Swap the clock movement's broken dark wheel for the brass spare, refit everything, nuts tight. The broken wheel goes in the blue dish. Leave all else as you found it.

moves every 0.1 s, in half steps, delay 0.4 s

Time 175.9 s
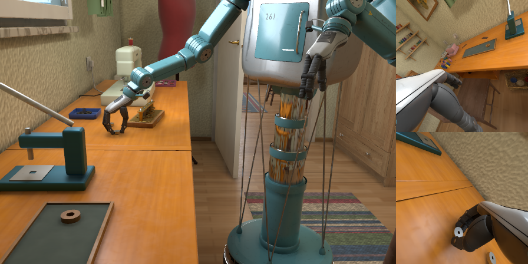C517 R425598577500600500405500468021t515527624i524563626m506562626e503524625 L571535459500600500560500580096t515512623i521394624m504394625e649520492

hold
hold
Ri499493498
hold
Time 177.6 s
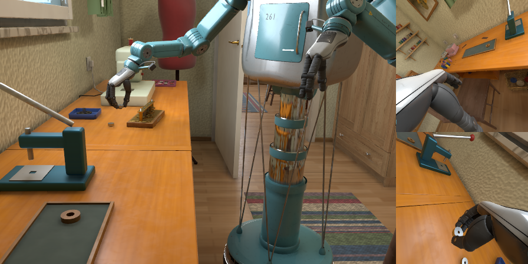C517 R430574584500600500427500432018t516529624i524562626m507562626e499515650 L571535459500600500560500580096t515512623i521394624m504394625e649520492

R528500550498416499500
R528500550498416499500
R528500550500418500500
R527510543501428498500
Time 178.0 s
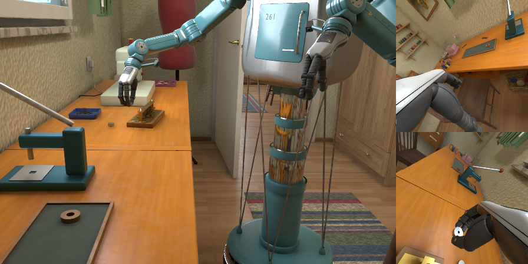C517 R436574595500600501478501403018t516529624i524562626m507562626e495507657 L571535459500600500560500580096t515512623i521394624m504394625e649520492

R520524533501446498500
R513526519501466498500
hold
hold
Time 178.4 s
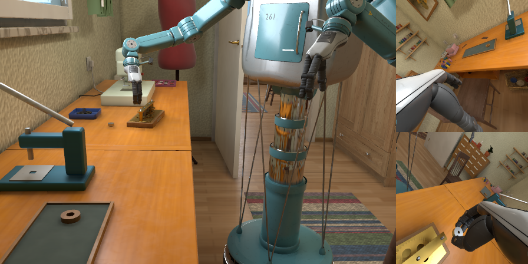C517 R442575604499600500533500406018t516529624i524562626m507562626e492506654 L571535459500600500560500580096t515512623i521394624m504394625e649520492

hold
R498504499500500500500
R499508497
R499508497
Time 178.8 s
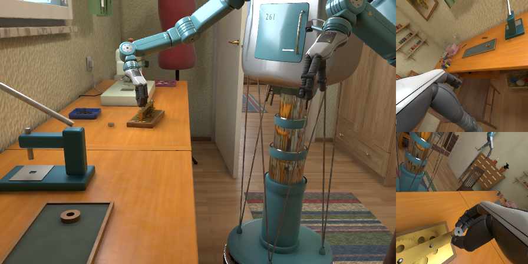C517 R444578607500600500547500412018t516529624i524562626m507562626e491506650 L571535459500600500560500580096t515512623i521394624m504394625e649520492

R500508500
R500508500
R500508500
R500506500
R500506500
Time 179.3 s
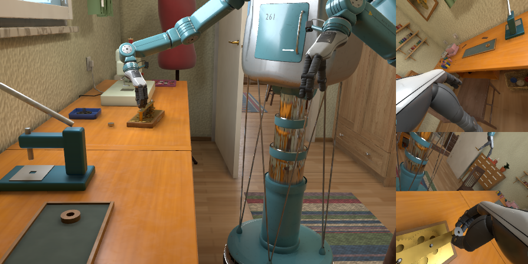C517 R444579606500600500547500412018t516529624i524562626m507562626e490507649 L571535459500600500560500580096t515512623i521394624m504394625e649520492

hold
hold
hold
R499502502500544500500
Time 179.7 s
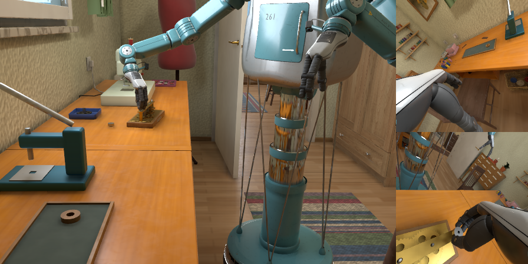C517 R444581606500600500547500412018t516529624i524562626m507562626e490507648 L571535459500600500560500580096t515512623i521394624m504394625e649520492

R499502502502590501500
R501502503502608501500
R498502504499606502500
R499502502497598501500e552496560
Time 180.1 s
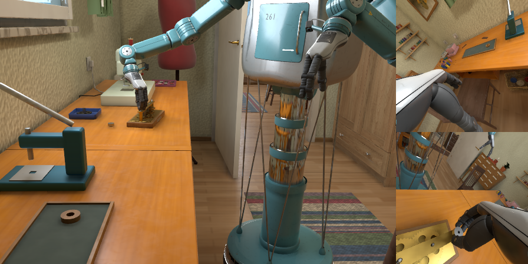C517 R444581606500600500538500407018t516529624i524562626m507562625e492508651 L571535459500600500560500580096t515512623i521394624m504394625e649520492

R503502499497592501500e562526532
R503502499498590499500e575554505
R501502498500594500500t502513496
R500502500499598502500e585586448
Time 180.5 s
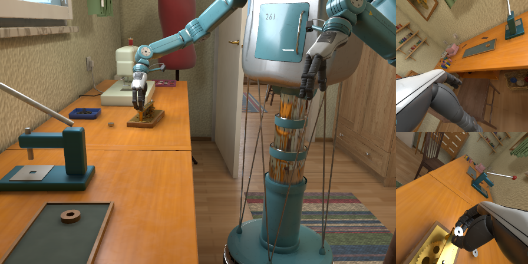C517 R444581607500600501466501406018t516529624i524562626m507562626e504507668 L571535459500600500560500580096t515512623i521394624m504394625e650520492

R500500500499606502500
R500500500502612501500
R500500500502614501500
R500500500502616501500e527546365
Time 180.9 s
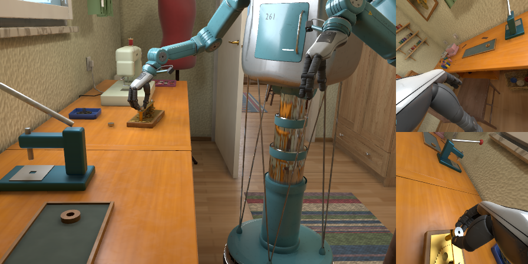C517 R444581606501600500415501447018t515528624i524562625m507562626e519520665 L571535459500600500560500580096t515512623i521394624m504394625e649520492

R501500498502616501500e493522383
R501500498502614501500e460502408
R501500498502614501500e438488422
R498500499502614501500
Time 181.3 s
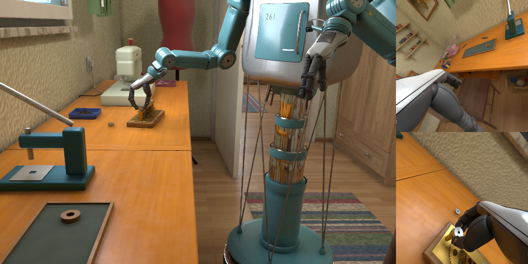C517 R444581607501600499403501523018t515528624i524562625m507562625e530534640 L571535459500600500560500580096t515512623i521394624m504394625e649520492

R498500499502616501500
R498500499501616498500e429458403
R498500499501614498500t504514496i499495498
R498498499501608498500t503512497i499496499m499496498
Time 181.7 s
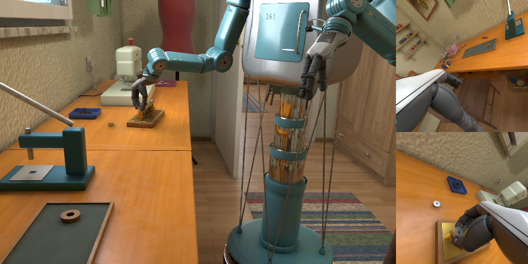C517 R444581607500600499450500586018t515528624i524561625m507561625e521533622 L571535459500600500560500580096t515512623i521394624m504394625e650520492

R499498497502574501500t501505499i500499500m500498499
R499498497502532501500t500499500i500501500m501500500
R498500499500508500500t500498500m501501500
R498500499500498500500t500498500i500501500m500501500
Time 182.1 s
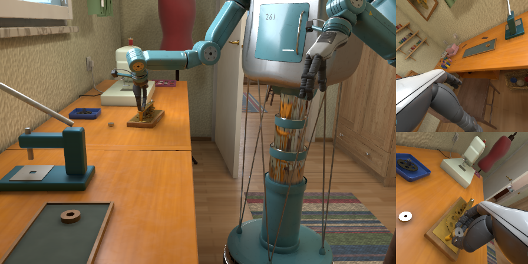C517 R444581607500600499527501596018t515528624i524561625m506562625e506523605 L571535459500600500560500580096t515512623i521394624m504394625e649521492

R497500501500462500500t500497500i500502500m500502500
R500500500500418500500t500495500i500506500m500505500
R503500499500392500500t501496500i500507500m500508499
R503500499500386500500t501498500m499506499e575552586
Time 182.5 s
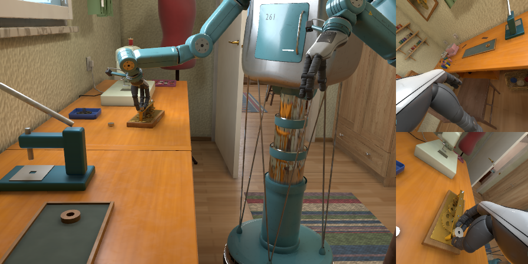C517 R444581607500600500540500592022t514526624i524563625m507564626e502520603 L571535459500600500560500580096t515512623i521394624m504394625e649521492

R500500500500388500500m499503500
R500502500500388500500i499501500
R500502500500386500500t500501500m500499500e539510623
R499500502500386500500
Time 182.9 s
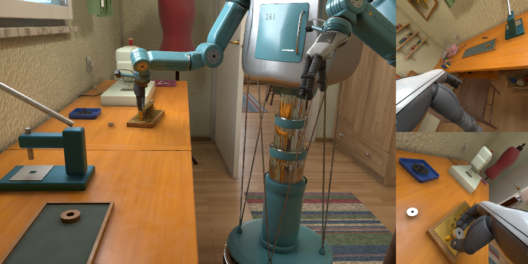C517 R444581607500600500484500599032t515522624i524569626m507570625e513529610 L571535459500600500560500580096t515512623i521394624m504394625e649521492

R499500502498386499500
R499500502498388499500e490452631
R499500502498388499500
R497500501498388499500
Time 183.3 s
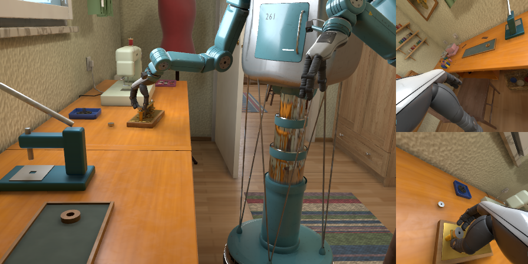C517 R444581606500600501412500547033t515523624i524571626m506571625e525534639 L571535459500600500560500580096t515512623i521394624m504394625e649520492

R497498501496398498500
R497498503496412498500
R496498505496420498500
R493498506498428499500
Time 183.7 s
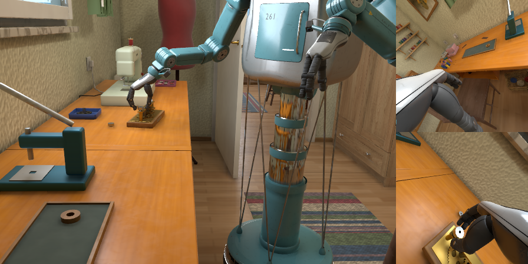C517 R445582606500600502405501468033t515523624i523571626m506571625e519521663 L571535459500600500560500580096t515512623i521394624m504394625e650520492

R490496509500434500500
R490496507500436500500
R492496503498428499500
R496498500498414499500
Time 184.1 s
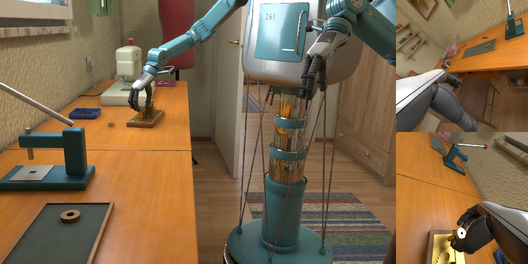C517 R445582606500600501440501420033t515523624i523571626m506571625e504503672 L571535459500600500560500580096t515512623i521394624m504394625e650520492

R496498498498404499500
R499500497500396500500
R501498498500406500500
R501496498500444500500
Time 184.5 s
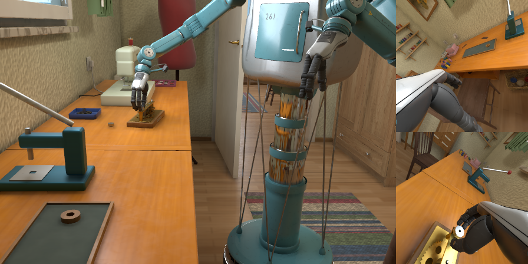C517 R444581607500600501488501401033t515523624i523571626m506571625e498504665 L571535459500600500560500580096t515512623i521394624m504394625e649520492

R499498502
hold
hold
Rt500501500i500498500m500499500
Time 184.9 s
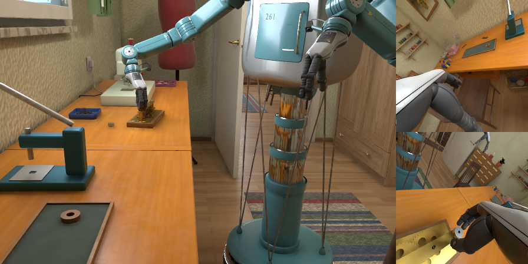C517 R444581606500600499546499411033t515523624i523571626m506571625e490506649 L571535459500600500560500580096t515512623i521394624m504394625e649520492

Rt500504500i500494500m500495500
hold
Rt500504500i500494500m500495500
Rt500504500i500494500m500495500
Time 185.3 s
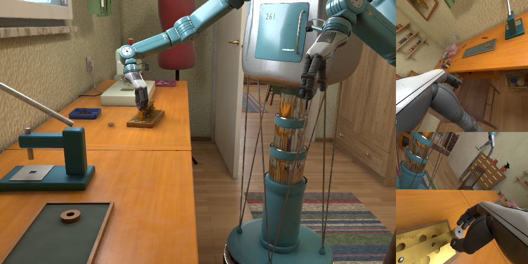C517 R444581607500600500547500412032t515523624i523570626m506571625e490506649 L571535459500600500560500580096t515512623i521394624m504394625e650520492

Ri500499500m500495500
Rt500499500m500498500
Rt500504499i500496499m500499499
Rt500508498i499493498m500497498
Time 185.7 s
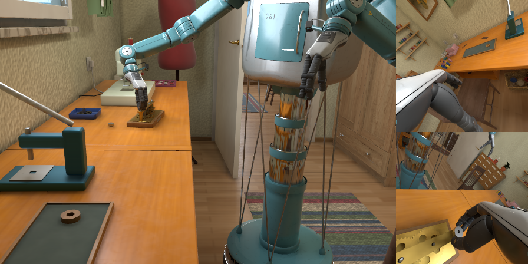C517 R444581607500600500547500412022t515528624i524564626m506565625e490506649 L571535459500600500560500580096t515512623i521394624m504394625e650520492

Rt500509498
R500500500500502500500i499493498m500496498
R500500500500536500500
R499502502500578500500t501509498m500496499
R499500502500598500500
R499500502500600500500t502511497i499493498m500495499
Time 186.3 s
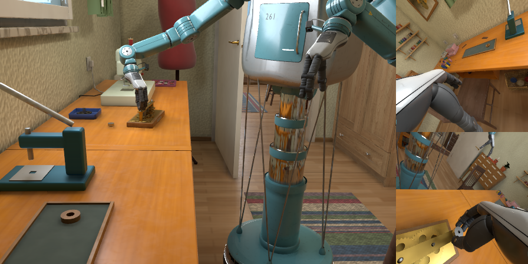C517 R444581607500600500547500412020t515529624i524563626m506564625e490506649 L571535459500600500560500580096t515512623i521394624m504394625e650520492

R497500501499592502500t503511497i498492498m500494498
R499500502499578502500
R500500500499566502500
R501502498497562501500t502511497e520504518
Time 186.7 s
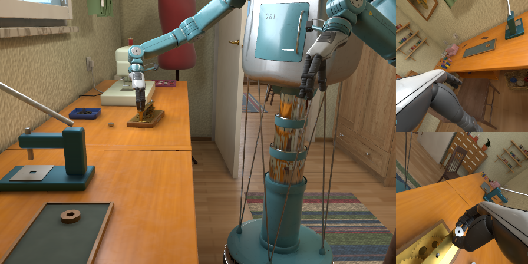C517 R444581607501600501496501400019t514530624i524563626m506564625e498504665 L571535459500600500560500580096t515512623i521394624m504394625e650520492

R501502498497566501500
R501500498498574499500
R500500500500580500500
R498502499502592501500
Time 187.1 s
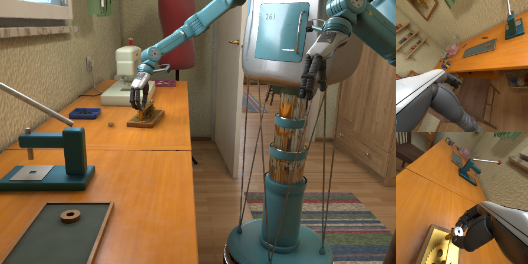C517 R444581607500600501445501416018t515530624i524563626m507563625e502501672 L571535459500600500560500580096t515512623i521394624m504394625e649520492

R497502501502606501500
R499500502500614500500
R500500500500616500500
R498502499503614499500
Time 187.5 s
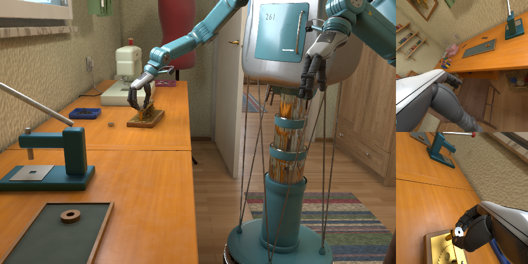C517 R444581607500600500410500456018t515529624i524562626m507563625e515516667 L571535459500600500560500580096t515512623i521394624m504394625e649521492

R498502499503614499500
R501500498503614499500e472510371
R501500498503614499500t503514496i499495498m499497499
R499500497503614499500
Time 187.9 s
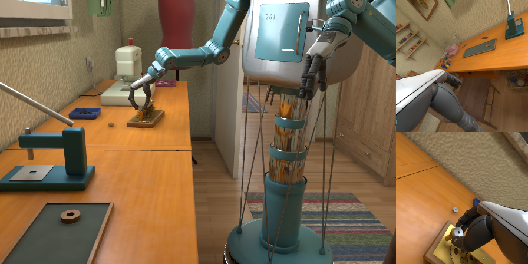C517 R444581607500600499406500533018t515528624i524562626m507562625e524532643 L571535459500600500560500580096t515512623i521394624m504394625e649520492

R499500497501614498500
R498500499501614498500
R498500499501608498500t503511497i500496499m500498499
R501500498501572498500t501504500i500499500m500499500
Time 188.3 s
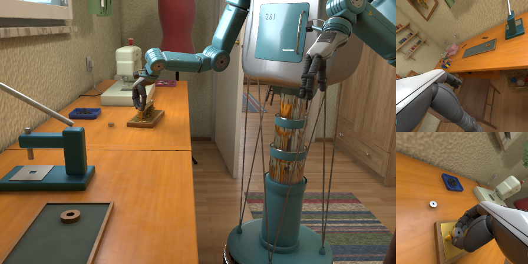C517 R444581607500600499459500591018t515528624i523561625m506561625e516532618 L571535459500600500560500580096t515512623i521394624m504394625e649520492

R501500498501532498500t500499500i500501500m501500500
Rt501498500i500501500m500501500
R499500497498498499500t501498500i500502500m500502500
R499500497500460500500t501498500i500503500m500503500
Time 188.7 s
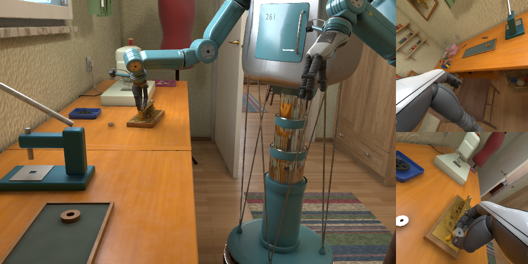C517 R444581607500600500534500594018t514528624i524561625m506562625e503521604 L571535459500600500560500580096t515512623i521394624m504394625e649520492

R499500497500418500500t500496500i500507500m500506500e563554546
R503500499500392500500t500497500i500507500m500507500
R503500499498386499500t501499500m500505500
R501502498498386499500t501500500
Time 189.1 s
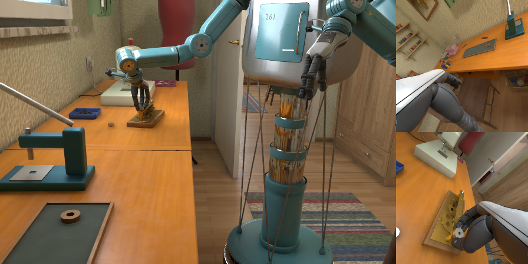C517 R444581607500600500538500592023t514526624i524563625m506564625e504522605 L571535459500600500560500580096t515512623i521394624m504394625e649520492

R498500499500386500500i500501500e550520614
R500500500500388500500
R500500500500388500500
R499500502498388499500e507468632
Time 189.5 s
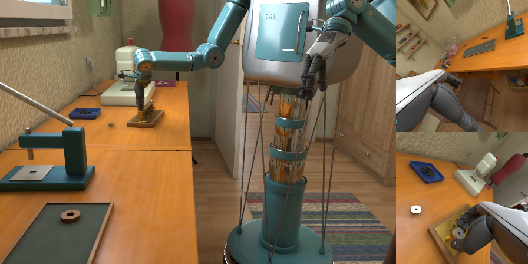C517 R444581607500600500464500593032t515523624i524570625m506571625e519533622 L571535459500600500560500580096t515512623i521394624m504394625e649520492

R499500502498386499500
R497500501498386499500
R497498501496388498500
R497498501496400498500
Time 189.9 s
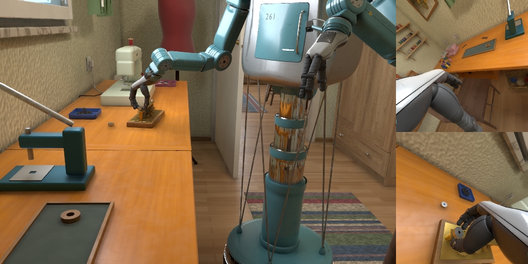C517 R444581606500600501408500538033t515523624i524570625m506571625e524531647 L571535459500600500560500580096t515512623i521394624m504394625e650520492

R495498502496414498500
R495498502496424498500
R491496505497432501500
R490496507497438501500
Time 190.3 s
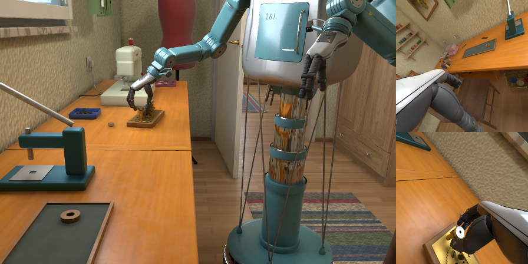C517 R445582606500600501409501459033t515523624i524570625m506571625e514515668 L571535459500600500560500580096t515512623i521394624m504394625e650520492

R490496507500442500500
R492496503500436500500
R496498500500422500500
R496498498498410499500
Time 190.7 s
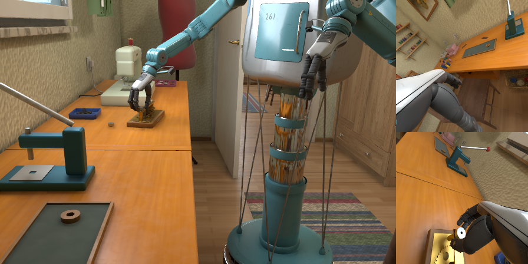C517 R445582606500600501443501418033t515523624i524570625m506571625e501500672 L571535459500600500560500580096t515512623i521394624m504394625e650520492

R498498499498398499500
R499498497500394500500
R499498497500426500500
hold
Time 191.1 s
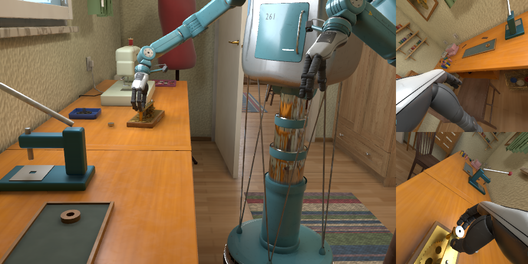C517 R444582607500600501490501401033t515523624i524570625m506571625e496504663 L571535459500600500560500580096t515512623i521394624m504394625e649520492

hold
hold
hold
hold
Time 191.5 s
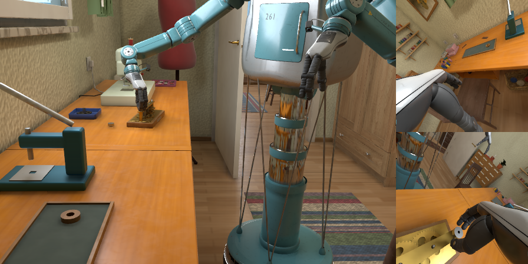C517 R444581606500600499547499412033t515523624i524570625m506571625e489506648 L571535459500600500560500580096t515512623i521394624m504394625e649520492

Rt500502500i500498500m500498500
Rt500505500i500495500m500496500
hold
Rt500504500i500495500m501496500
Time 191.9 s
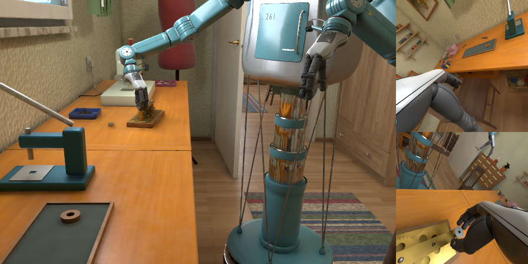C517 R444582607500600500547500412033t515523624i524570625m506571625e489506648 L571535459500600500560500580096t515512623i521394624m504394625e650520492

Rt500504500i500495500m501496500
Ri500495500m500496500
Rt500499500i500501500m500495500
Ri500501500m500498500
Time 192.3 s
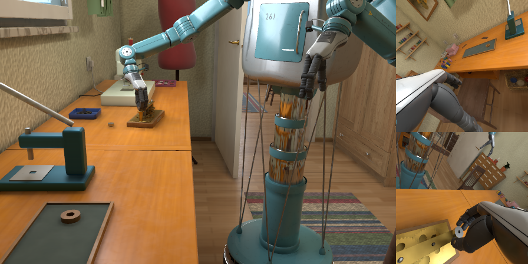C517 R444582607500600500547500412025t515527624i524566625m506567625e489505648 L571535459500600500560500580096t515512623i521394624m504394625e650520492

Rt500505499i499496499
Rt501510497i499493498m500497498
R499500502500504500500t500507499i499495499m500498499
R499500502500540500500t501507499i499495499m499497499
R499500502500582500500t501508499m499496499
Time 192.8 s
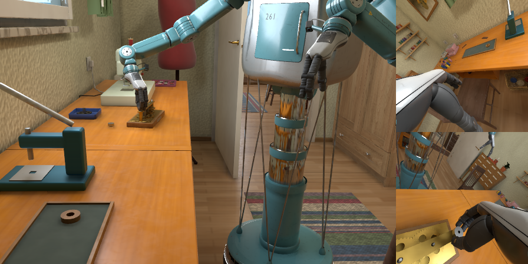C517 R444581606500600500547500412021t515528624i524564626m507564625e489505648 L571535459500600500560500580096t515512623i521394624m504394625e650520492

R499500502500600500500t501509497i499494498e546482597
R499500502500600500500t501510497i499493498m500495498
R500500500499590502500t501511497i499492498
R500500500499576502500m500494498
R501500498497566501500e523492528
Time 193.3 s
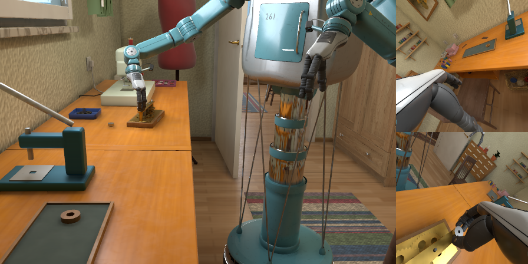C517 R444581607500600501512501401019t515530624i524564626m506564625e496504662 L571535459500600500560500580096t515512623i521394624m504394625e650520492

R502500496498564499500m500495498e542530514
R502500496498570499500t501510497i499494498m500496498e562562504
R501500498500576500500t502512497i499494498
R500500500499584502500t503513497m500495498
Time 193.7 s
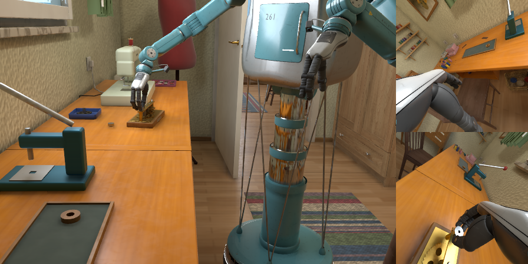C517 R444582607500600501454501411018t515530624i524563626m506563625e500499671 L571535459500600500560500580096t515512623i521394624m504394625e649520492

R498500499499598502500
R498500499502608501500t504513497
R498498499502614501500
R498500499502614501500
